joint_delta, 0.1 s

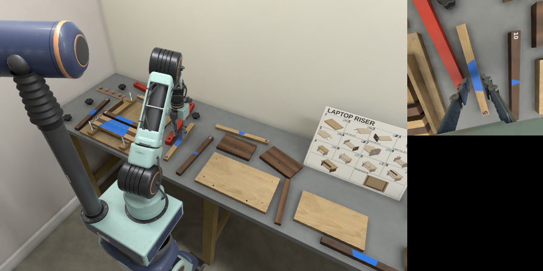R joints -10 38 14 102 -14 41 27, 497 171 65, 0 -1 -100, 7 -100 1, 35. Torso joints 402. Base. Camera -328 -409 991, 64 34 -68, 48 -88 2

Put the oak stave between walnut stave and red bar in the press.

R495519493504494477505500 B500500500
